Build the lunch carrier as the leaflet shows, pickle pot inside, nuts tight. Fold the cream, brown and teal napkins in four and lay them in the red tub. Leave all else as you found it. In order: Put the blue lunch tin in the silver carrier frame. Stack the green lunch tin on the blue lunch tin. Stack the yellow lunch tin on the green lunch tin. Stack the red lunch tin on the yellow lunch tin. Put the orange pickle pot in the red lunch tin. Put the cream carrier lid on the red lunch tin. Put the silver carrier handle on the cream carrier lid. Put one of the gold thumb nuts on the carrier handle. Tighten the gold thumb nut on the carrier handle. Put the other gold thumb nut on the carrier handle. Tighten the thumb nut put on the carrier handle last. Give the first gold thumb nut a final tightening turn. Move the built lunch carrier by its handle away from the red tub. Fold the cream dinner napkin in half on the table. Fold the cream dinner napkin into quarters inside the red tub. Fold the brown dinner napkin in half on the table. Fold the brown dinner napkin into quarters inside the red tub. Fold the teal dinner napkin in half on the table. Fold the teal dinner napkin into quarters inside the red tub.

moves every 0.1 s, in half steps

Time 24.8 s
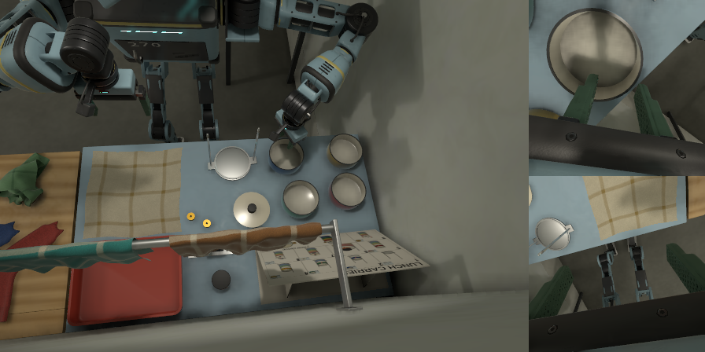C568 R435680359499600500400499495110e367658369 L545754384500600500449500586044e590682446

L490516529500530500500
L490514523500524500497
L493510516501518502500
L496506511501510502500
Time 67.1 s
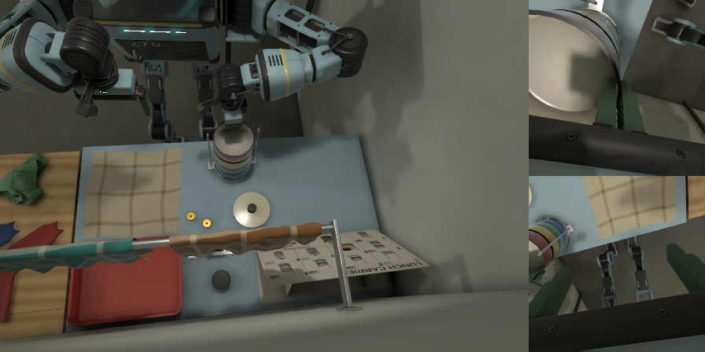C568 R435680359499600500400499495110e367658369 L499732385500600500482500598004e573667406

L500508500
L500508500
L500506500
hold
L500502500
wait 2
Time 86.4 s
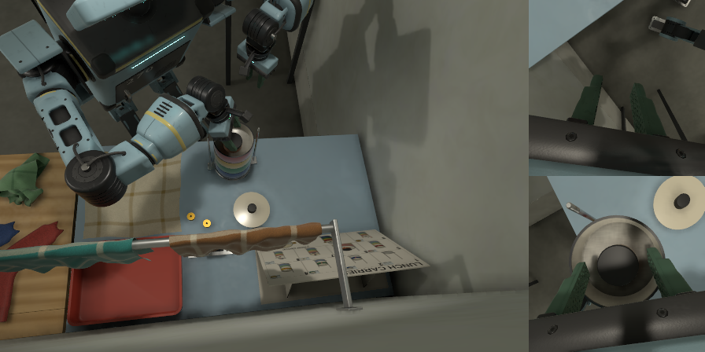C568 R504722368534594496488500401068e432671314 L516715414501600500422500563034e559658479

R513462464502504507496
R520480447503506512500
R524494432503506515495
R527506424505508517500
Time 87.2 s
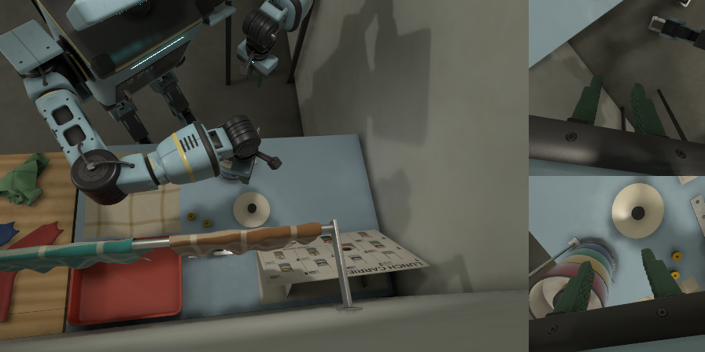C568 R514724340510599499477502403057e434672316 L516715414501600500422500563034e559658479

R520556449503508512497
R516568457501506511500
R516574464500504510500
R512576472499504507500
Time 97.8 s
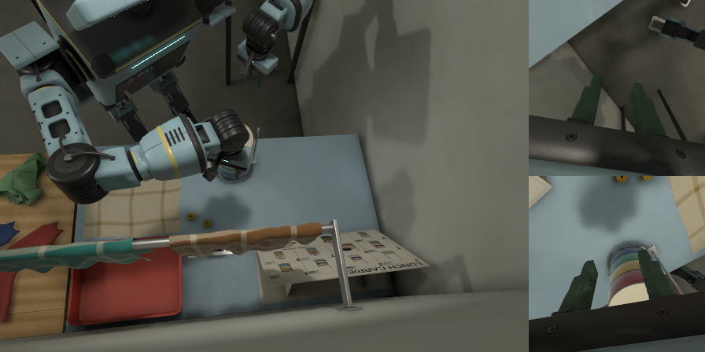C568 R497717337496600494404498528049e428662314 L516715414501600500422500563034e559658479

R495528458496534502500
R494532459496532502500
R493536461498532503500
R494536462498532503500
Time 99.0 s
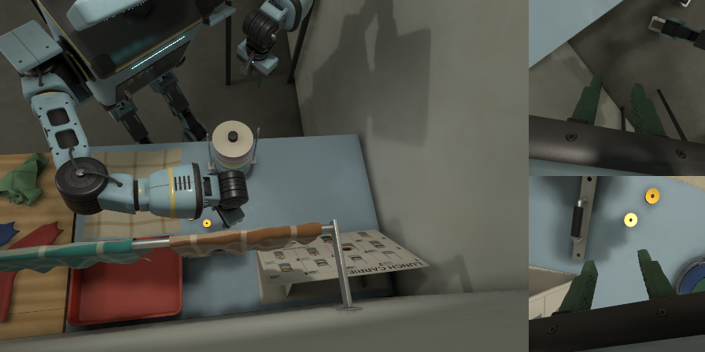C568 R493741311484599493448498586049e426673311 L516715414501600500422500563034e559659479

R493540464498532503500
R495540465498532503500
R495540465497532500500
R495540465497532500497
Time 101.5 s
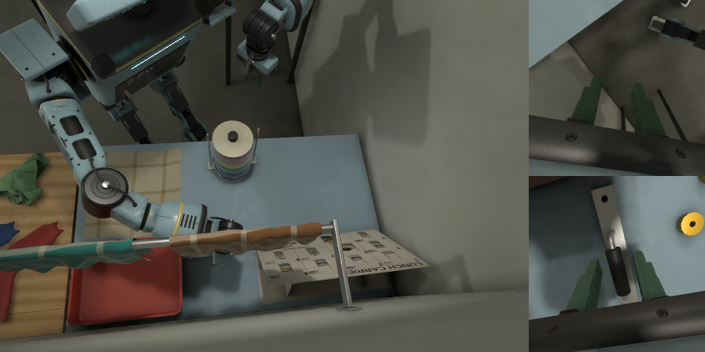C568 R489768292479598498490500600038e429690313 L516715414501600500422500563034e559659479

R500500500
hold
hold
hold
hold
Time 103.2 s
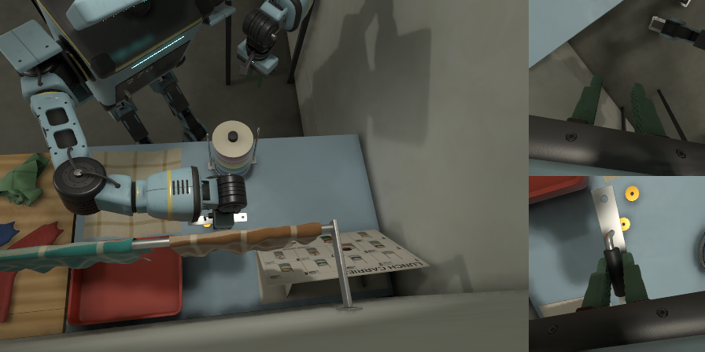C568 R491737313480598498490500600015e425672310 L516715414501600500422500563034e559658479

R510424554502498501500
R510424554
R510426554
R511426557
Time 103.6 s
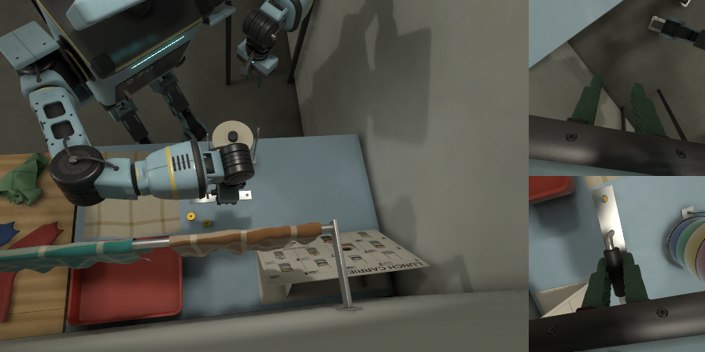C568 R493720325480598498490500599015e428664313 L516715414501600500422500563034e559658479

R513432561500498500500
R513438567500494500500
R512446571500492500500
R514452575499492502500
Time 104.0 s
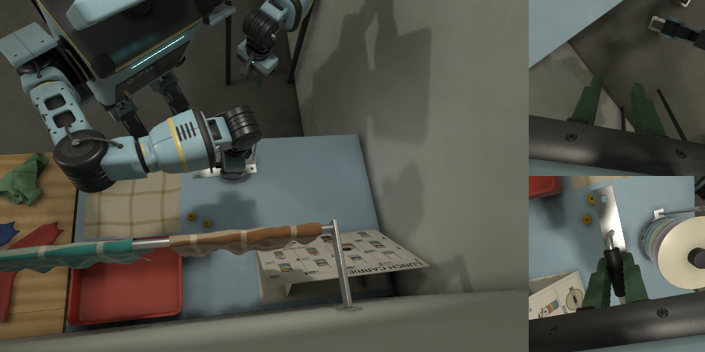C568 R496707340480598497485500599015e432657318 L516715414501600500422500563034e559658479

R515460581500492500500
R512470584500494500500e533474536
R511482586500496500500e533480536
R510494584502498501500e533486536
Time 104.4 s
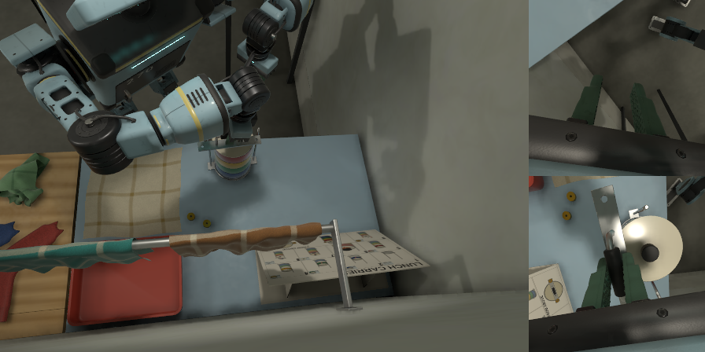C568 R498702358480598495481501598015e439651326 L516715414501600500422500563034e559658479

R510504574e529494531
R508510557
R504514537
R502518520
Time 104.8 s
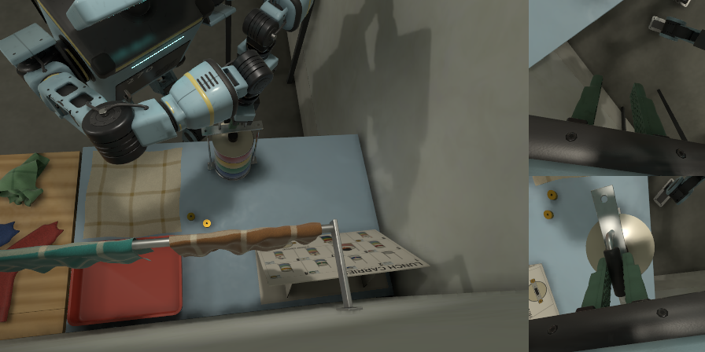C568 R500704369480598496481500598015e445651331 L516715414501600500422500563034e559658479

R501516508
R500510503
R500504500
hold
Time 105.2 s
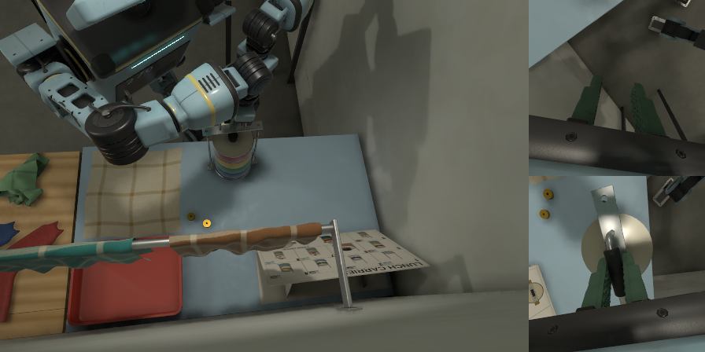C568 R500706370480598496481500598015e446652332 L516715414501600500422500563034e559658479

hold
R500500497
R500502497
R502504497
R502504497500502500500
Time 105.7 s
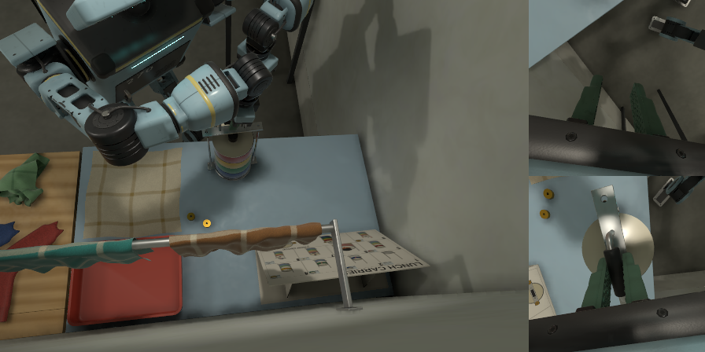C568 R500707370480598496481500598015e446653331 L516715414501600500422500563034e559658479

R501504498
R501502498
hold
hold
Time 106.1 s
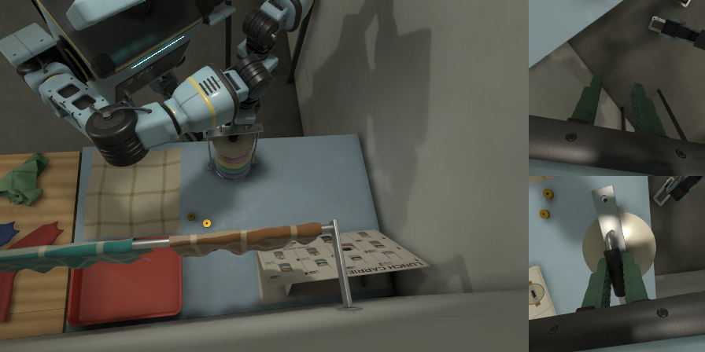C568 R500708369480598496482500598015e446653331 L516715414501600500422500563034e559658479

hold
R502500501
R502502501
R500504500
R499506502
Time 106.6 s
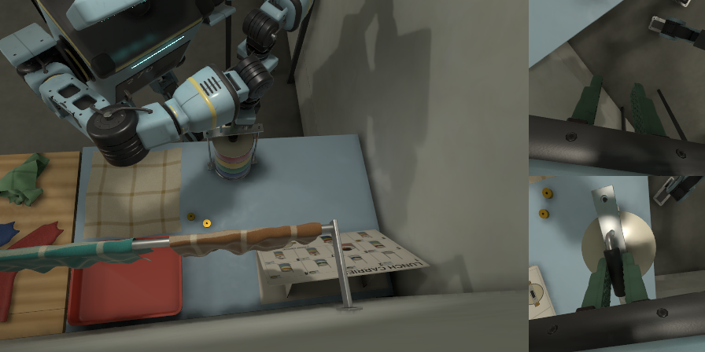C568 R500708369480598496482500598015e446653331 L516715414501600500422500563034e559658479

R500506500
R500506500
R500506500
R500506500
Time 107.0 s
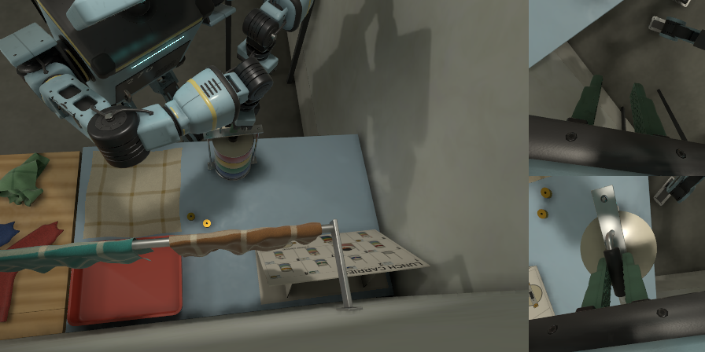C568 R500710369480598496482500598015e446654331 L516715414501600500422500563034e559658479

hold
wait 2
R500500500
R500504500
R500506500
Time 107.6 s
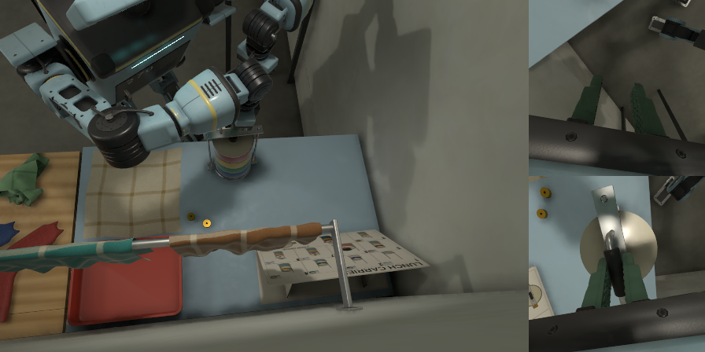C568 R500711369480598496482500598015e446655331 L516715414501600500422500563034e559658479

R500508500
R500508500
R500508500
R500508500
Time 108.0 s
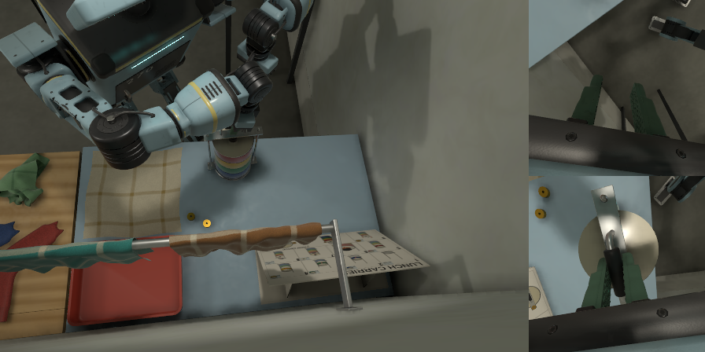C568 R500713369480598496482500598015e446656331 L516715414501600500422500563034e559658479

R500506500
hold
hold
R500502500500500500525
hold
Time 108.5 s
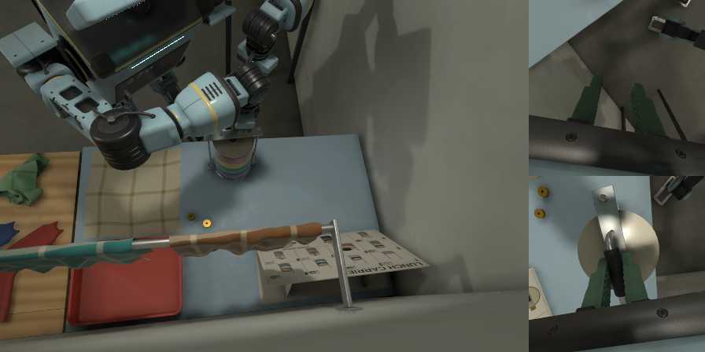C568 R500714369480598496482500598019e446656331 L516715414501600500422500563034e559658479

hold
hold
hold
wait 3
R500490500
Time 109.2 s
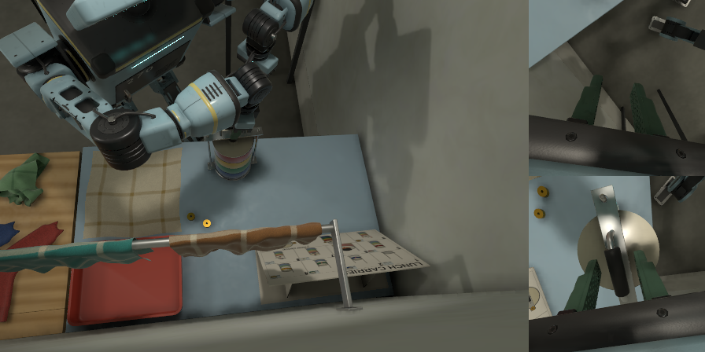C568 R500714369480598496482500598040e446656331 L516715414501600500422500563034e559658479

R502478501
R503466500
R500462497500498500500
R496464489501492498500
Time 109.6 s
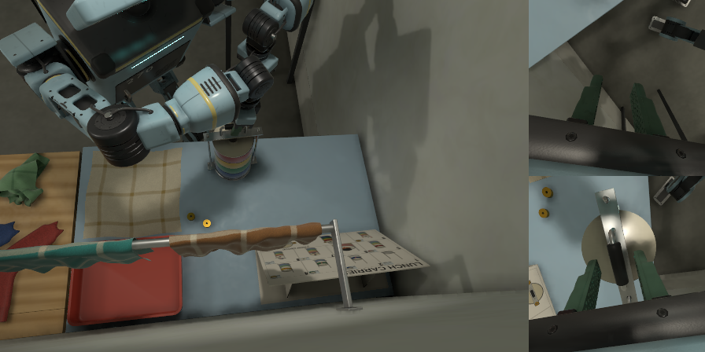C568 R501707369480598496481500598040e446653331 L516715414501600500422500563034e559658479

R488470480500486497500
R479484468501478496500
R473494460502472497500
R469502455502470497500
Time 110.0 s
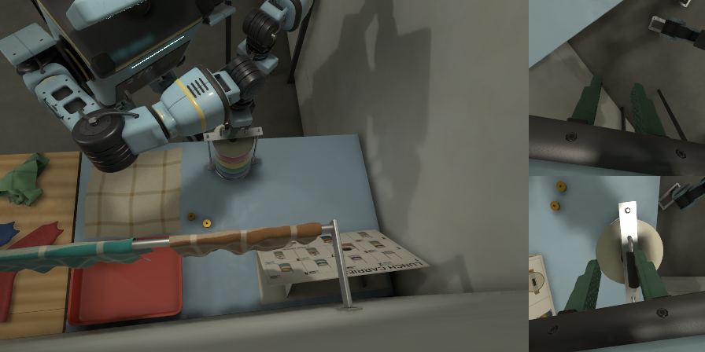C568 R497703363483598494466500594040e440652326 L516715414501600500422500563034e559658479

R469504452502468494500
R468504454502466494500
R468504454504466495500
R468508454502466497500e448506466
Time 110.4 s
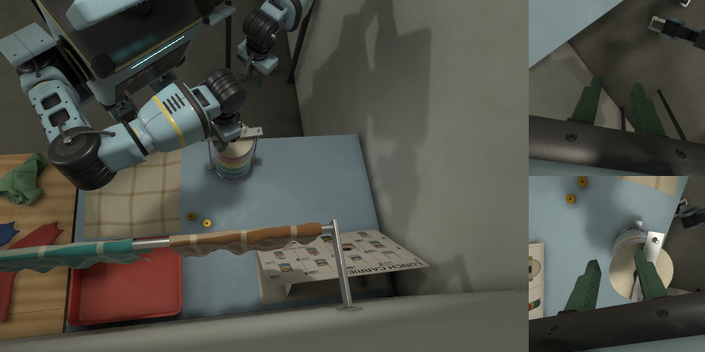C568 R490704353489599493444499583040e430655317 L516715414500600500422500563034e559658479

R468512454501468496500
R469520455501468496500
R472530458504466495500
R474544459505466497500
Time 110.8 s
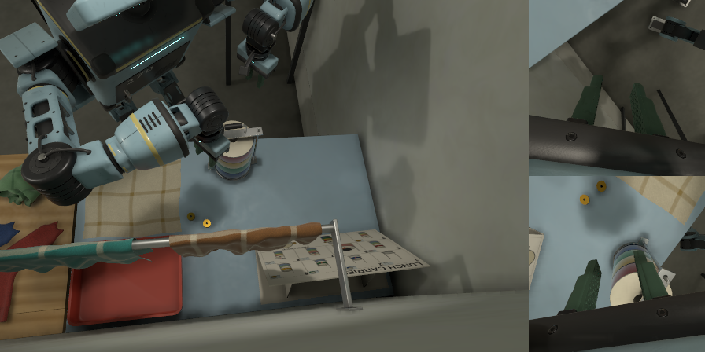C568 R483709343494600493425500566040e419658310 L516715414500600500422500563034e559659479

R476554460504468498500
R476560460503468500500
R477560461504466498500
R476560463504466498500
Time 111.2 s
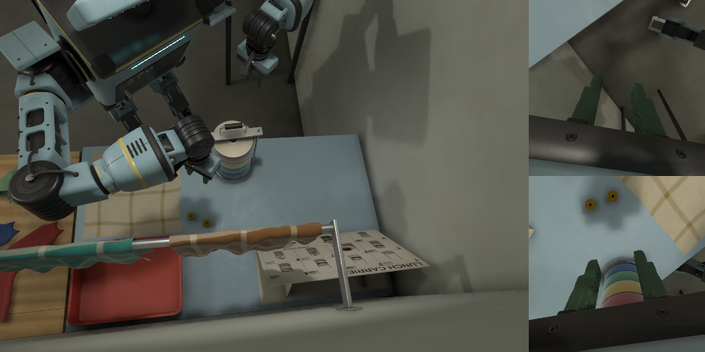C568 R478721334496600495410499545040e410668305 L516715414500600500422500563034e559659479

R476560463504468498500
R477562464504468498500e460528489
R479564465502468497500e463530491
R481570469502468497500e469536494
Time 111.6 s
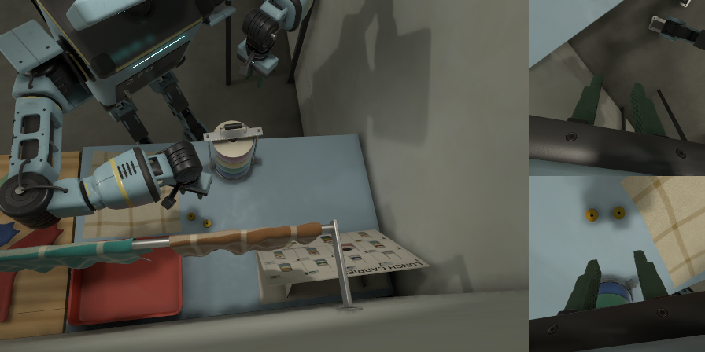C568 R473735326499600497402499521040e401675302 L516715414501600500422500563034e559658479

R483578476501468498500
R487584482501468498500
R491588485501468498500
R493586489500470500500
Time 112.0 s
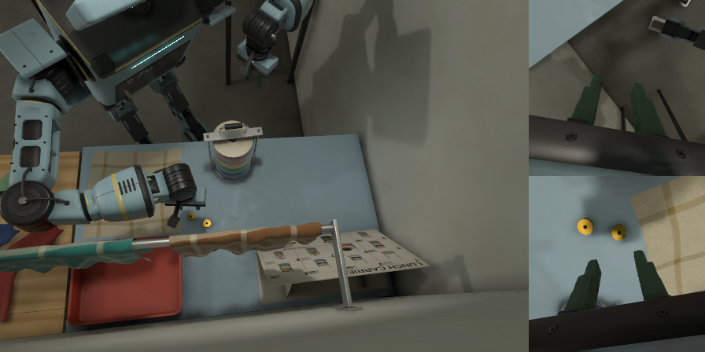C568 R470753322500600499400500496040e397685301 L516715414501600500422500563034e559658479

R493578492500474500503
R495562493501480498500
R497544495501486498500
R498522496
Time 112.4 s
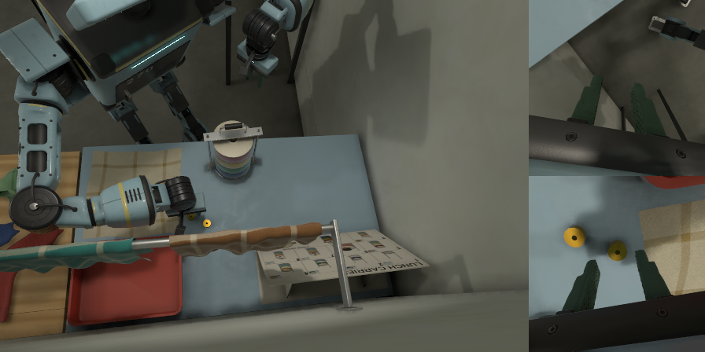C568 R468767321500600500402500480043e396691302 L516715414501600500422500563034e559658479

hold
R500498500500500500500
hold
hold
R500500500
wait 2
R500506500500500500497
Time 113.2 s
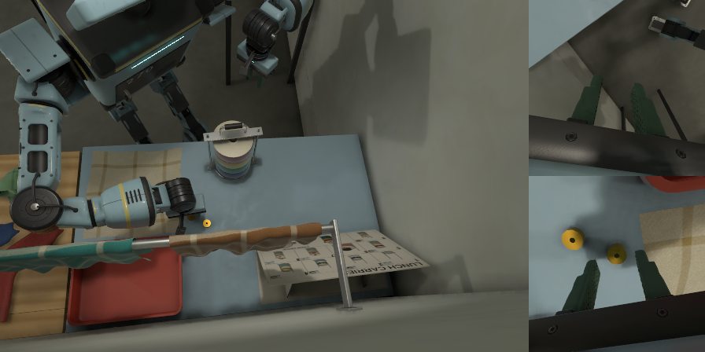C568 R468768320500600500402500479043e396692302 L516715414501600500422500563034e559658479

R500510500
R500516503e507500501
R500522503
R502524501
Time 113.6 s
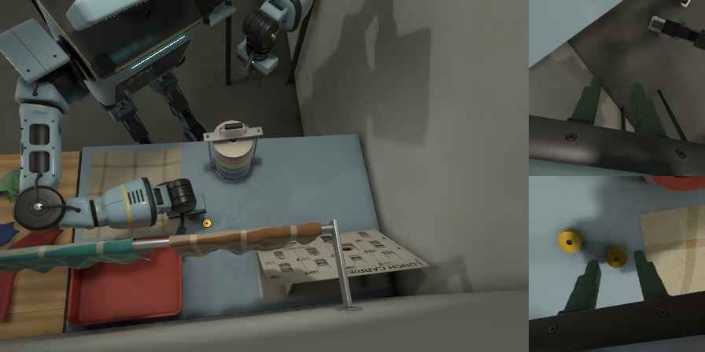C568 R468771321500600500402500479040e397692302 L516715414501600500422500563034e559658479

R502522501
R500518500500500500497
R500512500
R500506500
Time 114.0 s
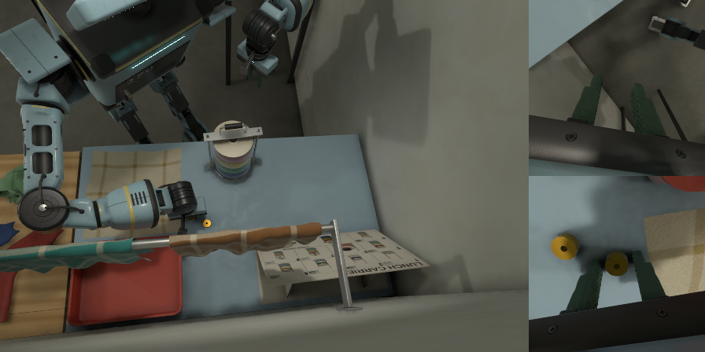C568 R468775321500600500402500479037e398694302 L516715414501600500422500563034e559658479

hold
hold
R500500500
hold
hold
R500500500500500500475
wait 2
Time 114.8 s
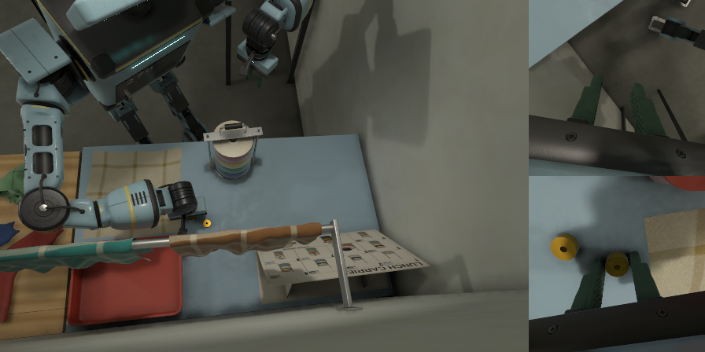C568 R468776321500600500402500479025e398695302 L516715414501600500422500563034e559658479

hold
hold
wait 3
L509508495498504503500
L520516485495508506504
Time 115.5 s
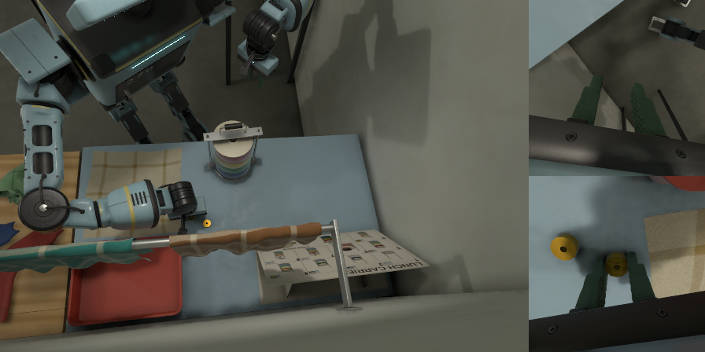C568 R468776321500600500402500479024e398695302 L517716414500600499423500564034e559659480

L531526477493512512500
L539534470490516515500
L546540465489520517503
L550542463486522517506
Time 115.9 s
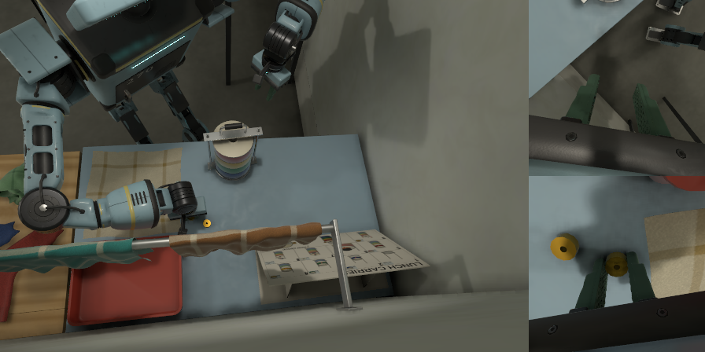C568 R468776321500600500402500479024e398695302 L525723407488599494431497573041e560667483

L551544464486522517500
L550544463486522517500
L541544461488522518500e505526491
L531546461488522518500e505526478
